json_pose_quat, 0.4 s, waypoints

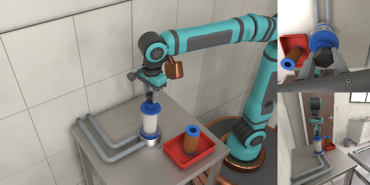R 607 -156 240, 0 0 -100, 16 -99 0, 35. Camera 1077 467 928, -42 -63 -65, -83 56 0
{"arm": {"position": [0.607, -0.156, 0.240], "rotation": [0.001, -0.997, -0.082, 0.001], "gripper": 0.035}}

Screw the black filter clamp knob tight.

{"arm": {"position": [0.606, -0.156, 0.240], "rotation": [0.001, -1.000, 0.018, 0.001], "gripper": 0.025}}
